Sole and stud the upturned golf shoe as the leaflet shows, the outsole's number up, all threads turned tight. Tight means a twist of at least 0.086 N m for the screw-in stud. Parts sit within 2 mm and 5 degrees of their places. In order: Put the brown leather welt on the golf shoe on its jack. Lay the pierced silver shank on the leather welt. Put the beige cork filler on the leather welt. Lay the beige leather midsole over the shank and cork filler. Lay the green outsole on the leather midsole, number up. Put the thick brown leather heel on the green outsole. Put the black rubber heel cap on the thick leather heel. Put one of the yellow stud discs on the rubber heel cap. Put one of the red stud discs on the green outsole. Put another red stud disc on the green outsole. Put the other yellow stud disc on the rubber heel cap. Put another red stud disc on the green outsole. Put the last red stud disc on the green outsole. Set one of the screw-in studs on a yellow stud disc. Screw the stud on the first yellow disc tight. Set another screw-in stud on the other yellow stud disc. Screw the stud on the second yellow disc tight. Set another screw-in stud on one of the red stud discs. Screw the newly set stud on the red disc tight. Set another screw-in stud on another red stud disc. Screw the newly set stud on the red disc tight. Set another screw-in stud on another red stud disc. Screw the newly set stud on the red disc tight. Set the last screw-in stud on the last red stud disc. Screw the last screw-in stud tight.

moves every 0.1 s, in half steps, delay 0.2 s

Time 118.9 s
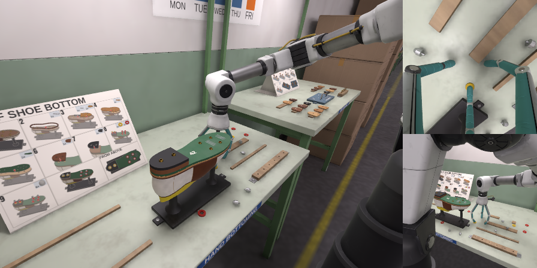C527 R521621429500600501585501447075t500455699i538522699m462522699e598520463

Rt500500501i500500501m500500501
Rt500506499i493496499m507496499
Rt500511498i487492498m513493498
Rt500512498i485491497m515491497
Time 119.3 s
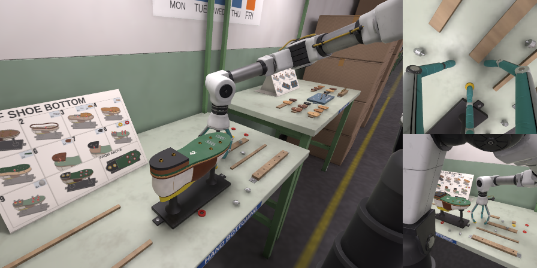C527 R521621429500600501585501447073t500456700i537521699m463521699e598520463

Rt500509499m511494498
Rt500496502i507504502m493504502
Rt500493502
Ri510506502
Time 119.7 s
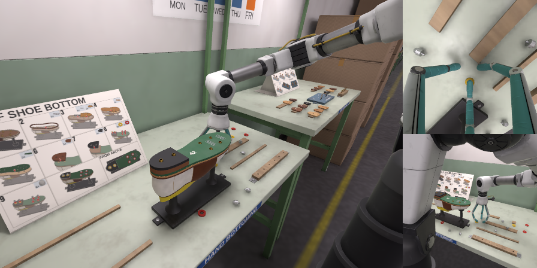C527 R521621429500600501585501447043t500469698i523513697m477513697e598520463

hold
Rt500501500i499500500m501500500
Rt500503500i496498500m503498500
R500498500t500507499i491495499m509495499
Rt500512498i486492497m514492497
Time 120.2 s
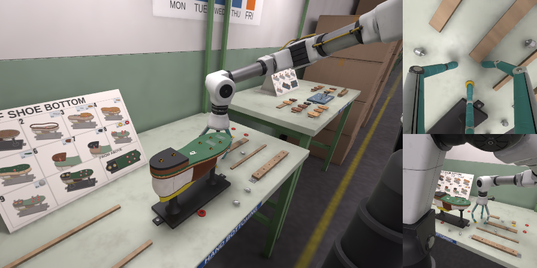C527 R521621429500600501585501447062t500463700i532519699m468518699e598520463

Rt500499500i502501500m499501500
Rt500498501i504502501m496502501
hold
Rm499500501
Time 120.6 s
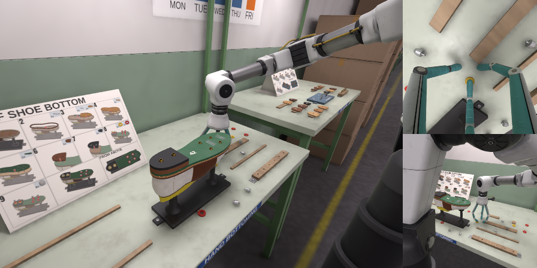C527 R521621429500600501585501447045t500469699i524514698m476514698e598520463

Rt500501500i499500500
Rt500505499i494497499m506497499
Rt500510498i488493498m512493497
Rt500512497i486492496m515492496
Rt500510498i488493497m512493497
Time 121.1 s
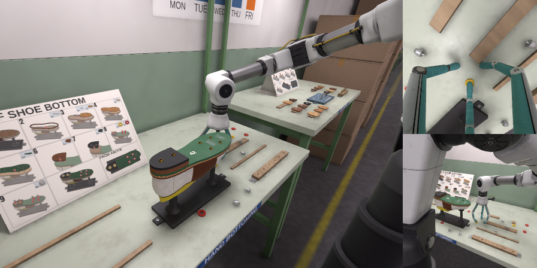C527 R521621429500600501585501447044t500471699i525514699m475514699e598520463

Rt500494502i508504503m492505503
hold
Ri511506503m487507503
Rm496502500
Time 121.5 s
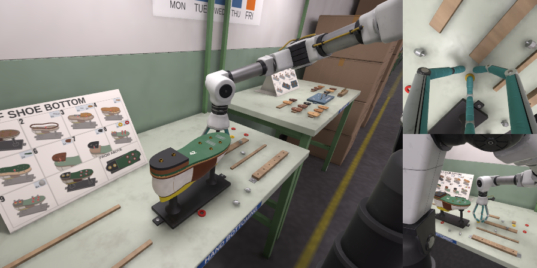C527 R521621429500600501585501447021t500480697i514508696m487507696e598520463

Rt500501500i499500500m499500500
Rt500502499i497498499m503499499
Rt500506498i491495498m508495498
Rt500510497i487493496m513492496
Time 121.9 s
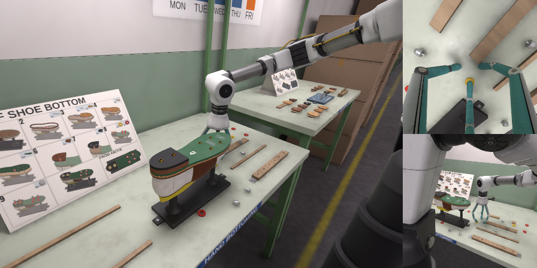C527 R521621429500600501585501447044t500472700i525514700m475514699e598520463

Rt500510498i487493496m513493497
Rt500497502i503502502m497502502
Rt500496502i505503503m496503503
Rt500495502i509505503m491505504
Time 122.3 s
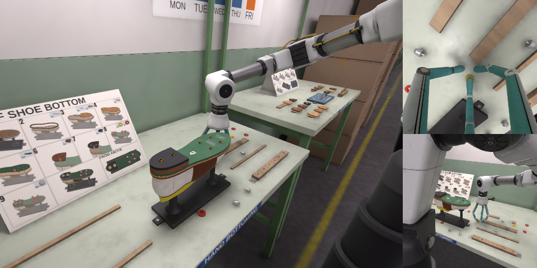C527 R521621429500600501585501447018t500482697i512507696m487507696e598520463

R501498498t500500501
R501494498
R501490498
R501486498
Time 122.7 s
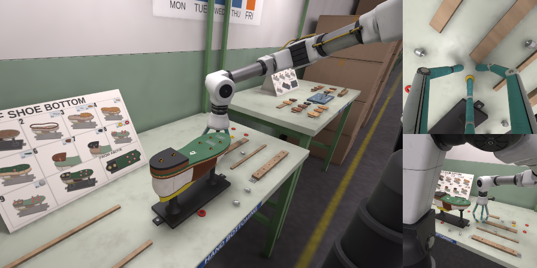C527 R521621429500600501585501447032t500477699i519511699m481511699e598520463

R501482498
R501484498
R501488498
hold
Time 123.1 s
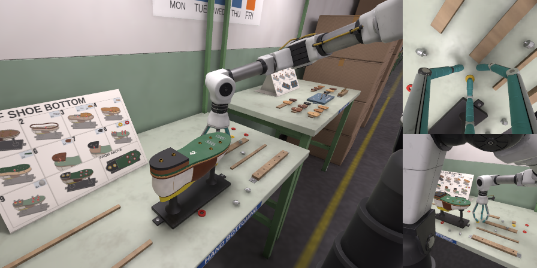C527 R521619429500600501585501447033t500477700i520512699m480512700e598519464

hold
hold
R501488496500488500500
R502478494500474500500
R501470492500454500500
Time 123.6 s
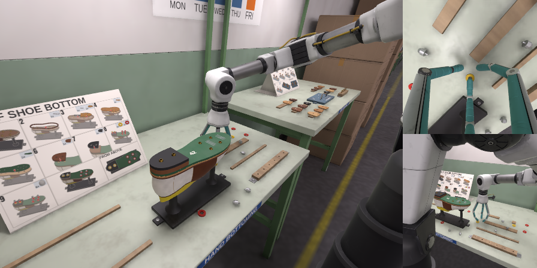C527 R521618429500600501585501447033t500477700i520512699m480512700e598519464

R501468490501442498500
R499472483501432498500
R500480479501428498500
R500494475498424499500
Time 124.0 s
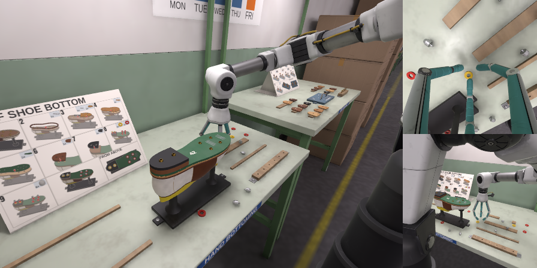C527 R521614428500600501594501467033t500477700i520512699m480512700e598517465

R502506475498424499500
R500518479498428499500e490496497
R501524485500434500500
R501526492500446500500
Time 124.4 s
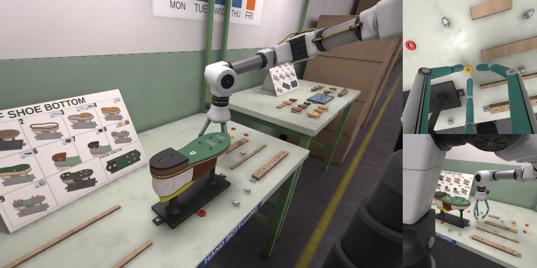C527 R521613425500600501599500510033t500477700i520512699m480512700e596515465

R502526494500460500500
R501518496500476500500
hold
hold
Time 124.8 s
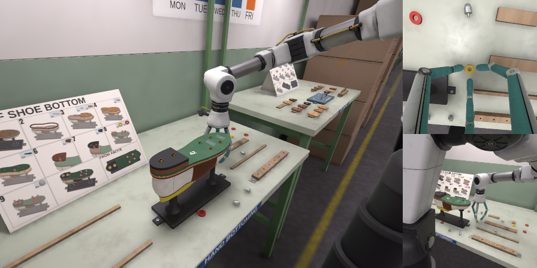C527 R521617423500600500590500543033t500477700i520512699m480512700e594516464

hold
R501506498
R501514498t500504500i498499501m503498500
R501514498t500506500i496498501m505497500
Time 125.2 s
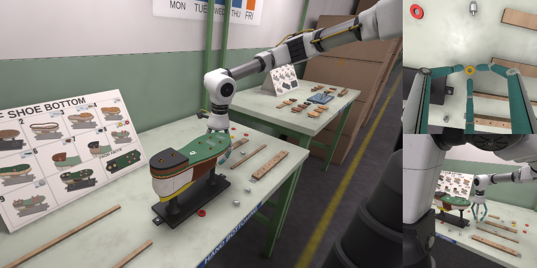C527 R521619423500600500588500548033t500477700i520512699m480512700e594516463

R501508498t500506500i496498500
Rt500506500i495497500m505497500
Rt500506500i495497500m505497500
Rt500506500i495497500m505497500
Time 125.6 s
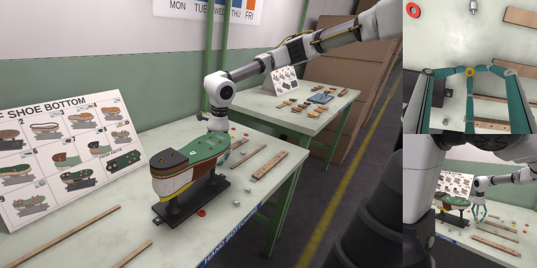C527 R521621423500600500588500548021t500484700i516509700m485509700e594517463

Rt500502499i498499499m502499499
Rt500505498i493496497m507496497
Rt500506497i492495496m508495496
R503494499i493496498
R503488499
R501482498m505497499
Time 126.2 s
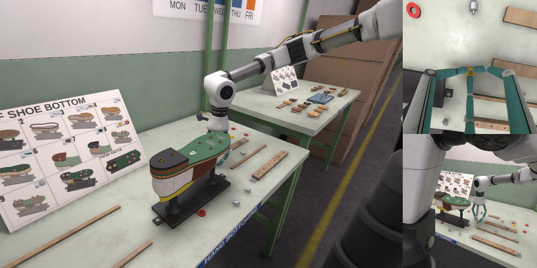C527 R521621423500600500588500548012t500489699i512507698m489507699e594517463

R501476498
R501482496
R501488496
hold
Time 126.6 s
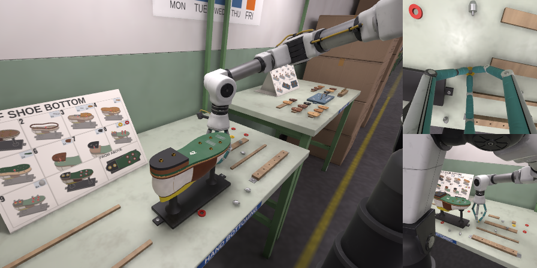C527 R521619423500600500588500548010t500490698i511506699m489506699e594516464

hold
hold
R501476496
R499450496
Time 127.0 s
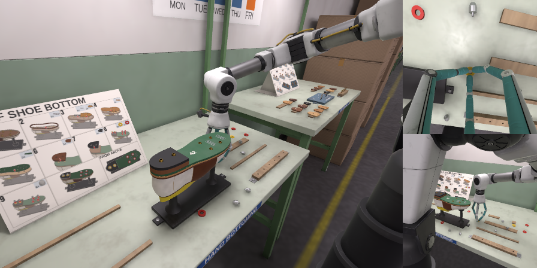C527 R521618423500600500588500548010t500490698i511506699m489506699e594516464

R497418495
R497398491
R494382485
R490372478
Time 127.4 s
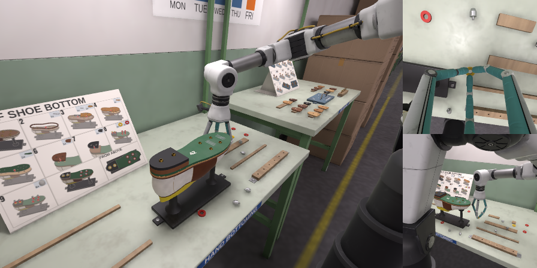C527 R520609423500600500588500548010t500490698i511506699m489506699e595513465

R485372470
R479374460
R473382447
R466388436
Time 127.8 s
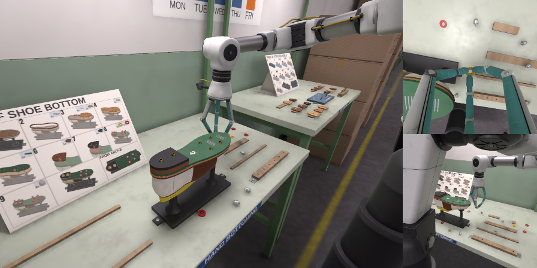C527 R518585419499600500588500547010t500490698i511506699m489506699e592503467

R458402423e433462472
R451416411e421464459
R446436400e416474449
R441454390e409482437
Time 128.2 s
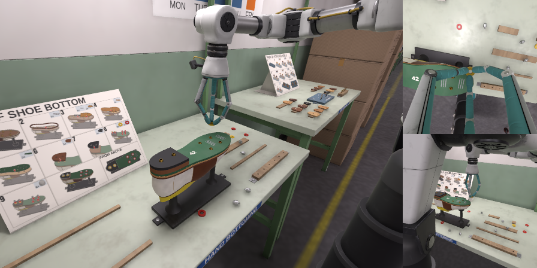C527 R512570409500600500588500548010t500490698i511506699m489506699e584498464

R438472387
R437486385
R437494385
R437500383
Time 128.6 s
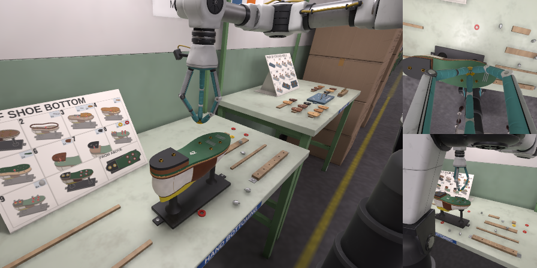C527 R502562391500600500588500548010t500490698i511506699m489506699e568494453

R437504383
R437508385
R441516390
R447524403
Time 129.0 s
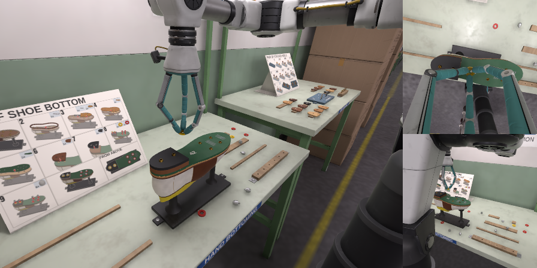C527 R490563369501600501588499548010t500490698i511506699m489506699e551494433

R462534429
R477538455
R490530480
R499514491
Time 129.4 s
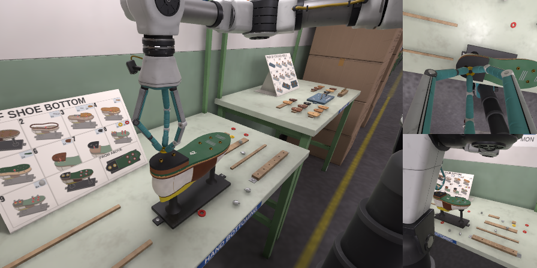C527 R482568355501600501588499547010t500490698i511506699m489506699e544496419

hold
R503498499499500502500
hold
hold
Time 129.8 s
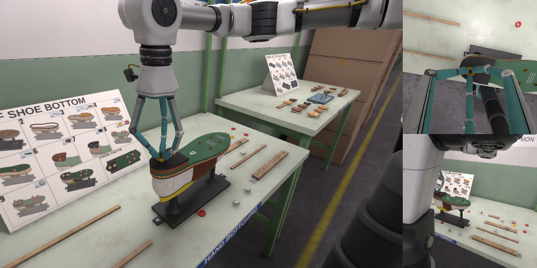C527 R482570355500600500588500548010t500490698i511506699m489506699e544497419

R499502497
R499504497
R499508497
R499508497
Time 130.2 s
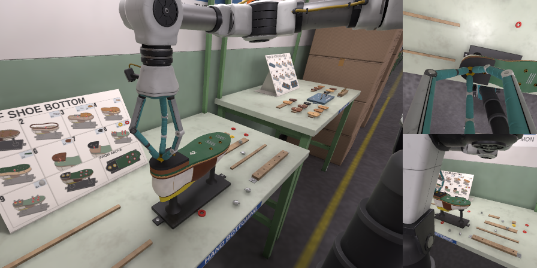C527 R482571355500600500588500548010t500490698i511506699m489506699e544497419

R501508498
R501506496
Rt500499500i499499499m502499499
Rt500492501i504502500m496503500
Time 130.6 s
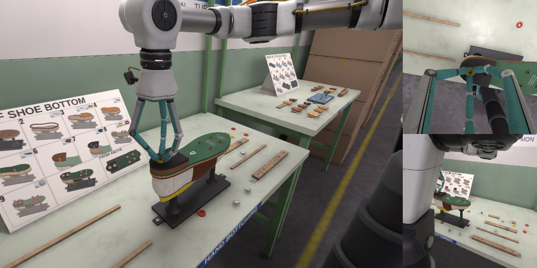C527 R481572355500600500588500548010t500490698i511506699m489506699e544498419

Rt500488501i508505500m492506500
Rt500488501i509505501m491506501
Rt500494501
R501498498
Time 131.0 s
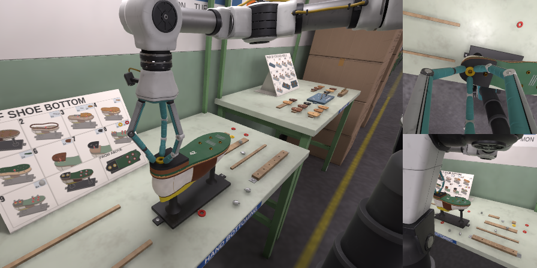C527 R481573355500600500588500548029t500479699i518510699m482510699e544498419

hold
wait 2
R510478495t500495499i504503500m495503500
R521460492500496500500t500490499i509506500m490505500
R552450483500488500500t500485500i513508500m487508500
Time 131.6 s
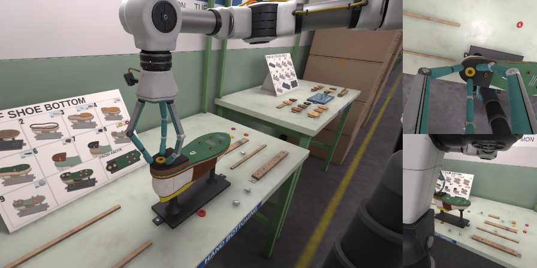C527 R481573355500600500588500548033t500477700i520511699m480512699e544498419

R582458474500480500500t500483500i515509500m485508500
R610472466501472498500t500483500i515509500m485509500
R623488464501466498500t500483500i516509500m484509500
R623514464501462498500t500483500i516509500m484509500
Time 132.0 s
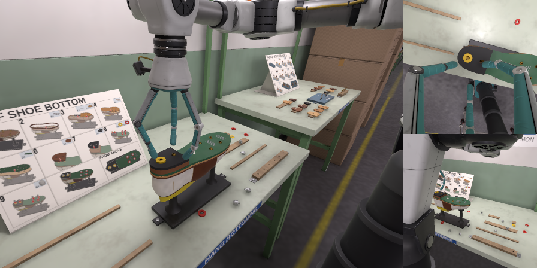C527 R493565352499600500583501556075t500455699i538522700m462522700e546495424

R616540466499458497500t500483500i516509500m485509500
R600570472499456497500t500483500i515509500m485509500
R581594476499454497500t500485500i513507500m487508500
R561612482501456498500
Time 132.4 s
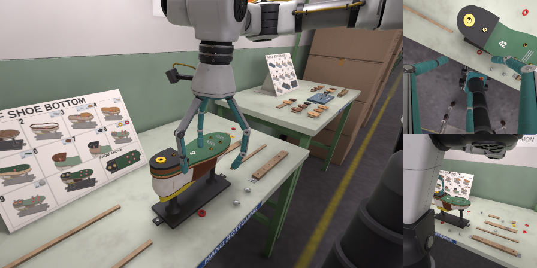C527 R511569347499600500570501572115t500436700i555532700m445532700e548497427

R543622485501456498500
R531628489501458498500
R521628492498460499500
R515624494498466499500
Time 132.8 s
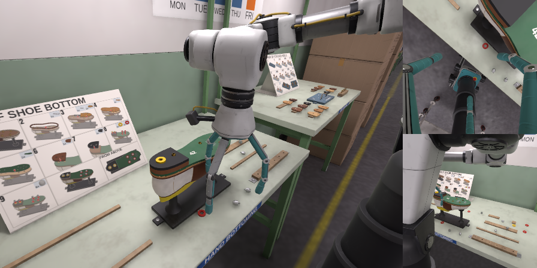C527 R522590344500600500546500589139t500424700i565538700m434538700e551509427

R509616497498472499500
R508596496500482500500
R505574497
R501542496
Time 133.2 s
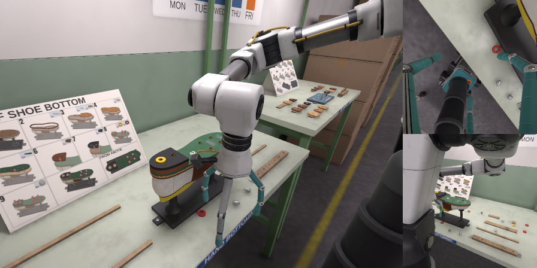C527 R524611344502600499529500596139t500424700i566538700m434538700e553518425

R501520498
hold
hold
hold
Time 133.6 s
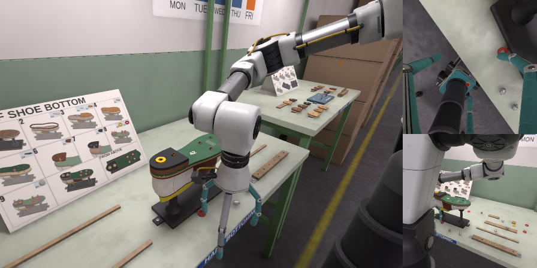C527 R524617343501600499528500596139t500424700i566538700m434538700e554521424

R493508508
R486516517
R486524517
R492522510
hold
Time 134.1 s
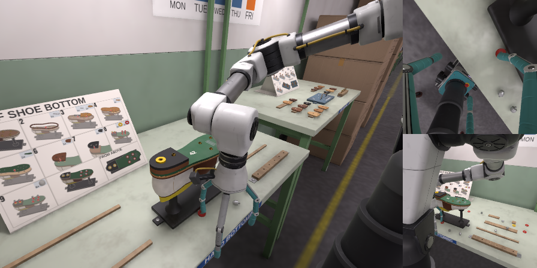C527 R522618345501600499528500596139t500424700i566538700m434538700e554521424

R500506500
hold
Ri501501500
hold
hold
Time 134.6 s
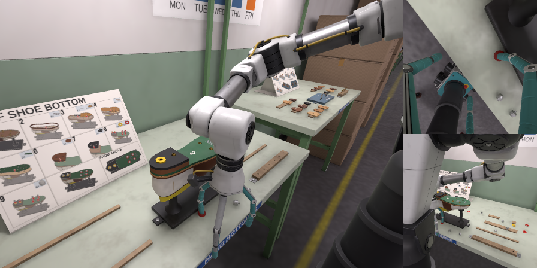C527 R522621346501600499528500596139t500424700i565538700m434538700e555523425

hold
Ri501501500
Rt500506500m504497500
Rt500512500m509494500
Rt500512500m509494500
Rt500500501i497498500m501500500
Rt500500501i491495501m503499501
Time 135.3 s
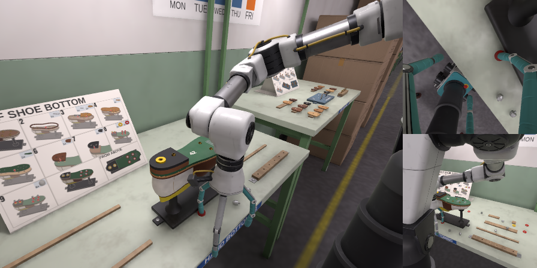C527 R522621346501600499528500596132t500430700i566538700m438535700e555523425

Ri490494501m503498501
Rt500506500i490494501m507496501
Rt500506499i492495500m506496499
Rt500507499i493496500m506497499
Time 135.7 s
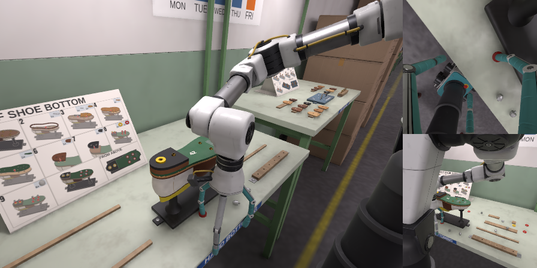C527 R522621346501600499528500596121t500434701i561535700m444533701e555523425

Rt500507499i492496499m507496499
Rt500509500i491495500m508496500
Rt500509500i491495500m508495500
Rt500510499i491495499m509495499
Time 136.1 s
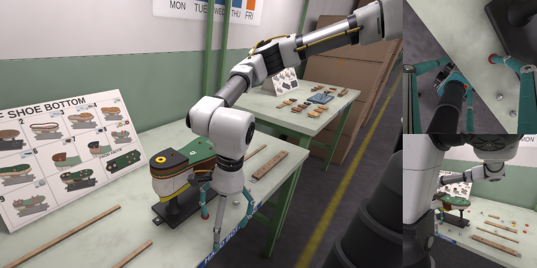C527 R522621346501600500528500596103t500442699i552530700m451528700e555523425

Rt500509499i491495499m508495499
Rt500499500i499499500m498501500
hold
hold
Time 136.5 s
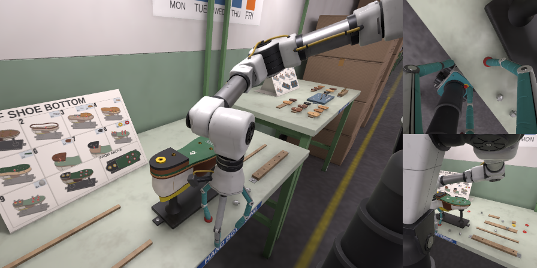C527 R522621346501600499528500596078t500454699i541524699m462522699e555523425

Rt500501500i500499500m501500500
Rt500507500i494497500m507496500
Rt500512500i490494500m510494500
Rt500502500i497499500m502499500
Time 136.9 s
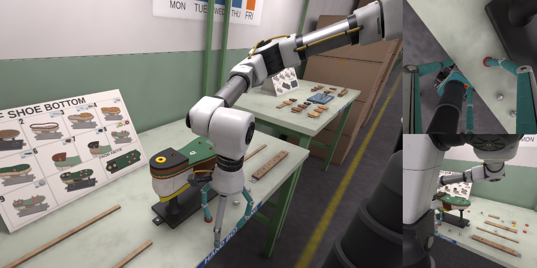C527 R522621346501600499528500596083t500452699i542524700m459524700e555523425

Rt500504500i493496499m506496499
Rt500505499i491495498m509495498
Rt500512498i487492497m514492497
Rt500513498i487493498m513493498
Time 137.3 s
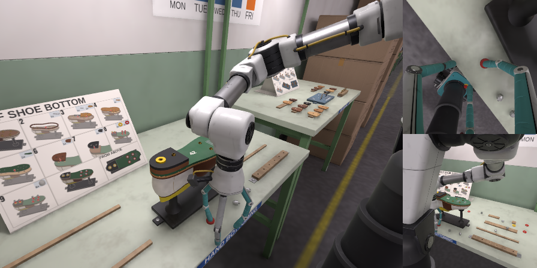C527 R522621346501600499528500596066t500459699i533519699m467519699e555523425

Rt500499501i502501502m498501502
Rt500500502i501501503m498501503
Rt500501502i499500502m501500502
Rt500510500i496498500m504498500
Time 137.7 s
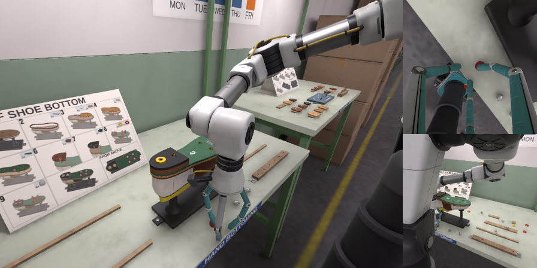C527 R522621346501600499528500596045t500468698i524514698m476514698e555523425

Rt500505500i501500500m504497500
Rt500505500i503501500
Rt500502499i494497499m505497499
Rt500507498i487493497m510495497
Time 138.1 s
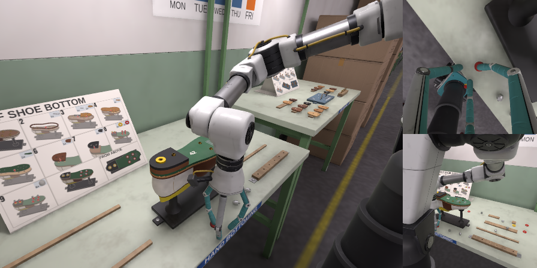C527 R522621346501600499528500596038t500475699i524514699m479512700e555523425

Rt500510497i483490495m514492495
Rt500509498i488493496
Rt500495502i508504503m492505503
R501496496
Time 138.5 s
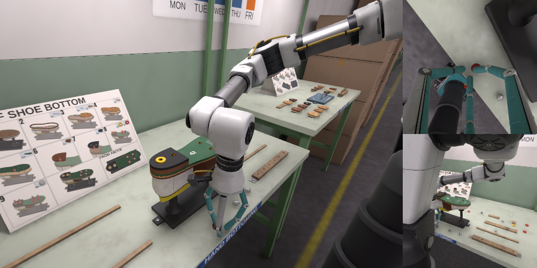C527 R522621346501600499528500596008t500485697i508505695m492504695e555523425

R501492496
R501490498i509505503m496502501
R500484500i507504502
R500484500
